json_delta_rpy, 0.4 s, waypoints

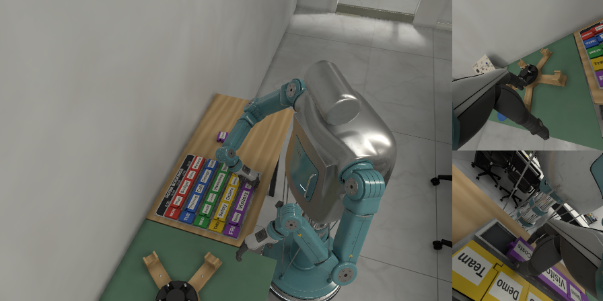R 276 -177 26, 0 0 -100, -81 59 0, 29, tips 16 17 124, 15 76 125, 6 45 63. L 402 237 227, 0 0 -100, -100 0 0, 96, tips 15 12 123, 21 -106 124, 4 -106 125. Base. Camera 655 804 1450, -18 -64 -75, -96 29 -2

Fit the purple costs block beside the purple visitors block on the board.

{"right": {"position": {"x": 0.3, "y": -0.1, "z": 0.1}, "rotation": {"roll": 0.0, "pitch": 0.0, "yaw": -0.1}, "grip": 0.37, "thumb": {"thumb_x": -0.2, "thumb_y": -4.9, "thumb_z": 0.1}, "index": {"index_x": 0.0, "index_y": 3.3, "index_z": 0.1}, "middle": {"middle_x": 0.0, "middle_y": 0.0, "middle_z": -0.1}}, "left": {"position": {"x": -0.1, "y": 0.1, "z": -0.1}}}
